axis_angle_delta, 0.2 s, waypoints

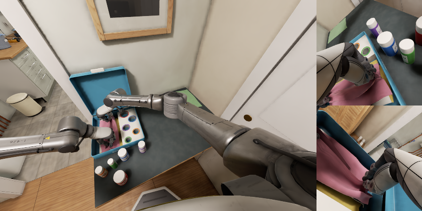R 635 247 64, 15 12 -98, -22 97 9, 0, tips 16 38 133, 24 49 134, 7 49 134, -11 51 132. L 455 211 63, -2 9 -100, -22 97 9, 0, tips 18 -47 133, 27 -57 137, 8 -54 137, -11 -51 131. Base. Head -12 46. Camera 135 -13 662, 68 -14 -72, -20 -98 0

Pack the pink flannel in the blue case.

right position: -0.1 0.8 -1.0; rotation: 0.62 -0.77 -0.13 0.3; thumb: 0.3 2.6 -1.0; index: -0.4 -1.3 -0.6; middle: -0.2 -0.6 -0.4; ring: 0.0 0.0 0.0
left position: -0.3 0.8 -1.0; rotation: -0.95 -0.29 0.09 0.8; thumb: 0.2 -2.4 -1.1; index: -0.7 2.2 -0.9; middle: -0.2 1.2 -0.8; ring: 0.0 0.0 0.0
base: 0.0 0.0 0.0
